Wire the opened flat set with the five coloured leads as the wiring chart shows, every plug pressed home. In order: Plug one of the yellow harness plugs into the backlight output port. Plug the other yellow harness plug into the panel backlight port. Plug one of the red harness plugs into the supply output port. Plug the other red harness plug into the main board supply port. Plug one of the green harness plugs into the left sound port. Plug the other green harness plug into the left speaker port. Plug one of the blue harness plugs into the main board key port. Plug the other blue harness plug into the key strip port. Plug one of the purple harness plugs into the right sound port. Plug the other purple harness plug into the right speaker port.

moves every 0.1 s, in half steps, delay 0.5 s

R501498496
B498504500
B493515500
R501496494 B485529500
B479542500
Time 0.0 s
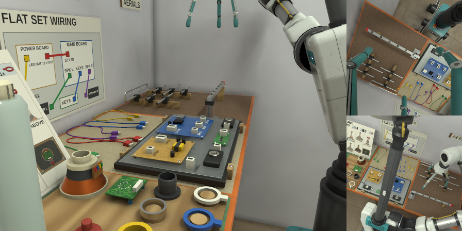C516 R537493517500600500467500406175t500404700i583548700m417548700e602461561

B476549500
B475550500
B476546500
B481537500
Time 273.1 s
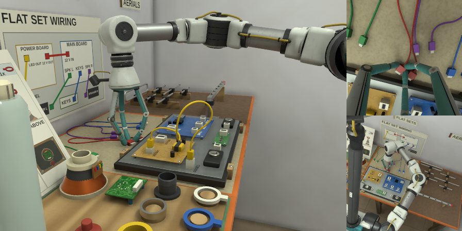C516 R469573436506600495554501584013t500480701i506503700m491508701e537498492

R522466495469442523500t500512497i509491500
R522472493469440525500t500517495i501496499m510490495
R523476491468440527500t500521493i492502499m508490496e545538559
R523478491469440531500
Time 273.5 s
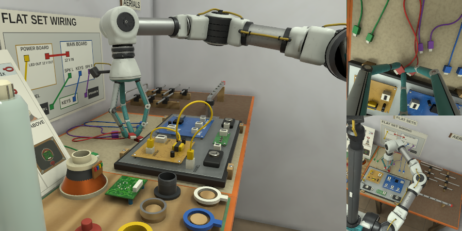C516 R470566435505600492549504587014t500482700i502506699m486507702e538496494

R523482489471440534500t500503499i489505499
R525486490472442536500i482505497
R525488490474444539500i477505494m509487495
R525488490475446543500t500507498i478503493
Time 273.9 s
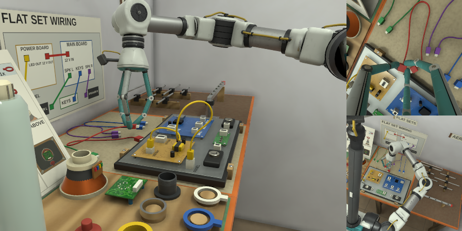C516 R472560434498597477519523595017t500481701i514497700m501510699e545499504

R527490490476446546500t500510497i492500497
R528492488476448548500t500511496i500499499
R528494488477450550500t500512496i503499500
R528494488479452552500t500512497i502499500
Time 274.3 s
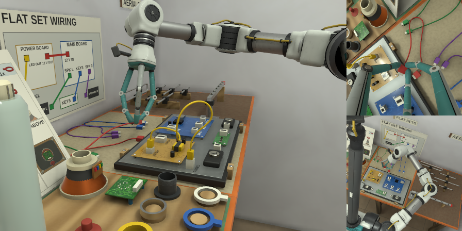C516 R475557432492591460483538591013t500481700i508505701m501511699e552505513

R528494488480454555500t500512498i501499500
R528496486480456555500
R529498485482458557500m506488496e558566523
R531498485483460560500t500511497
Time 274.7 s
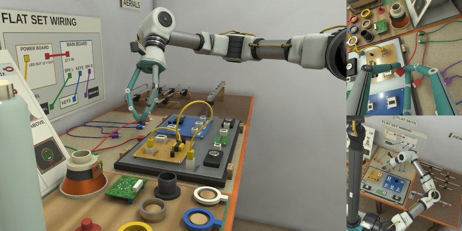C516 R479555429485582445448541575009t500484699i503505699m501512699e561514520

R533498484484462562500t500510496
R533502482484466562500t500509496
R532514481486472554500t500508495
R529524483489478545500
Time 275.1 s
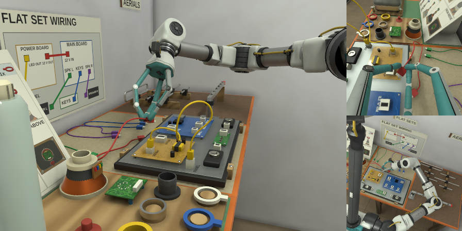C516 R483554427479570432421529554011t500485700i506505700m504513699e569525525

R522522485493486529500
Rt500508498
Rt500508500
Rt500509501
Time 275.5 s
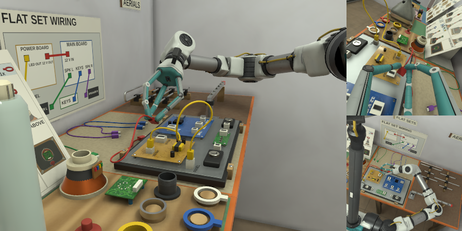C516 R487553424474555421406504534011t500485700i506505699m504513699e579535528

Rt500509501
Rt500510499
R500498498t500510496
Rt500507495
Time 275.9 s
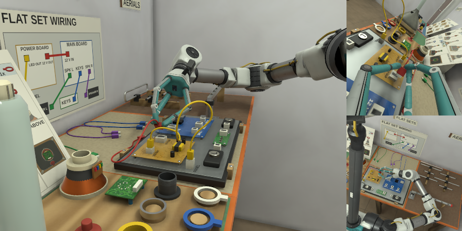C516 R491556421472546416404487525011t500484698i506504699m504513699e585543528

Rt500502496
R499498498t500503496
Rt500505496
Rt500508497
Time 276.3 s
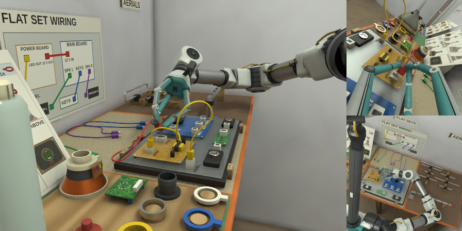C516 R491556421472546416404487525011t500484702i506504700m504512698e585543528

Rt500511499
Rt500510501
Rt500508502
Rt500510500
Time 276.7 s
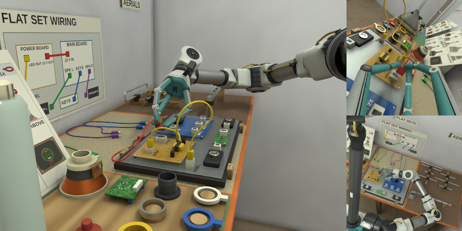C516 R491556421472546416404487525011t500482699i506502699m504511698e585543528

Rt500511497
Rt500512494
Rt500507495
Rt500505496
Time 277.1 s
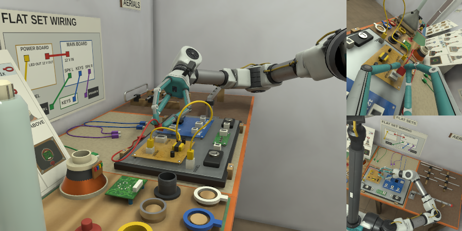C516 R490556421472546416404487525011t500483700i506503699m504512698e585543528

Rt500506495
Rt500508496
Rt500510497
Rt500511499
